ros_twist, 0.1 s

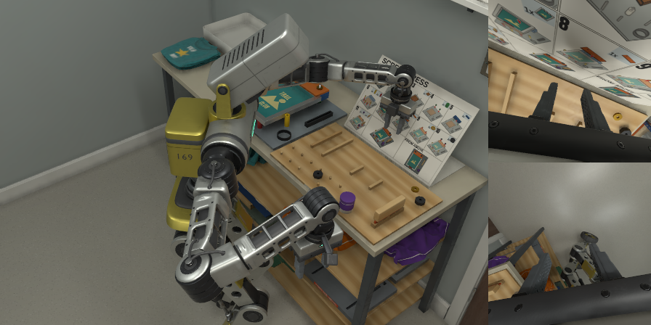R 297 -390 1056, 0 0 -100, -83 -56 0, 60. L 562 346 924, 0 0 -100, 81 -58 0, 38. Base. Camera 243 -1155 2051, -10 74 -66, 99 13 -1

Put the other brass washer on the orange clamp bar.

right_twist: {linear: {x: 0.000, y: 0.000, z: 0.000}, angular: {x: 0.00, y: 0.00, z: 0.00}}
right_gripper: {position: 0.060}
left_twist: {linear: {x: 0.000, y: 0.000, z: 0.000}, angular: {x: 0.00, y: 0.00, z: 0.00}}
left_gripper: {position: 0.038}
cmd_vel: {linear: {x: 0.000, y: 0.000}, angular: {z: -0.54}}
